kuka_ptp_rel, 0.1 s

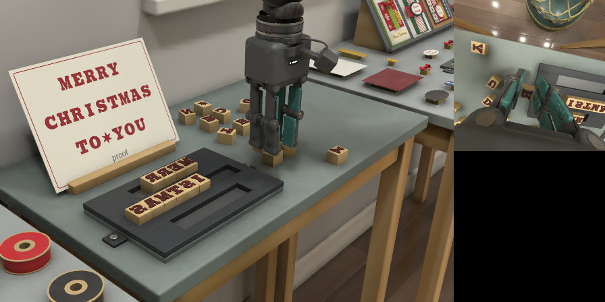R joints 128 12 58 114 -60 -59 64, 568 110 833, -1 -1 -100, -32 95 -1, 27. Torso joints 453. Camera -105 499 1195, 81 -38 -45, -41 -91 2

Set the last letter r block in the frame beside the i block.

PTP_REL {A1 -1.38, A2 -0.27, A3 1.53, A4 -0.84, A5 -1.00, A6 -1.56, A7 -7.82}
GRIP(0.0)
